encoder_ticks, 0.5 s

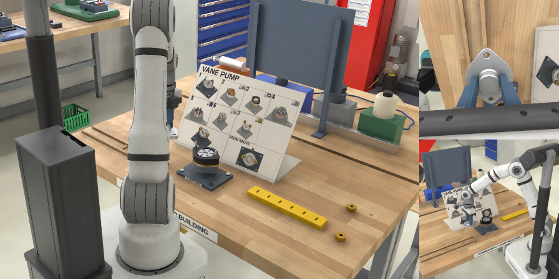R joints -46 20 108 0 51 -52, 397 353 987, 0 1 -100, 99 14 0, 33. Torso joints 481. Base. Camera -474 -720 1675, 63 62 -47, 72 -70 3
1523,2281,3282,2053,2628,1458,33,481,0,0,2048

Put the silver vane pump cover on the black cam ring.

1676,2194,3362,2047,2635,1329,0,481,0,0,2048
